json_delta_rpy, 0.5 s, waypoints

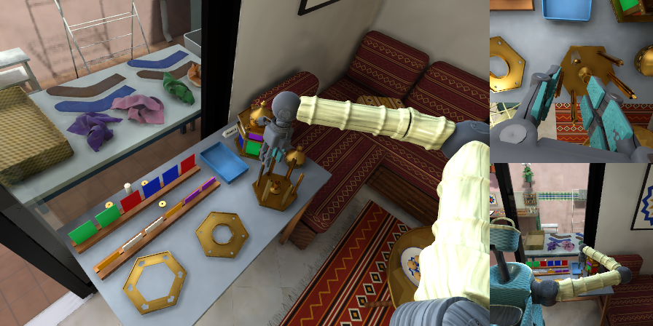R 635 -462 233, -1 0 -100, -15 -99 0, 40. Base. Camera 278 83 948, 42 -48 -77, -63 -76 13

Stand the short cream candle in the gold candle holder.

{"arm": {"position": {"x": 109.4, "y": 159.6, "z": -30.3}}}
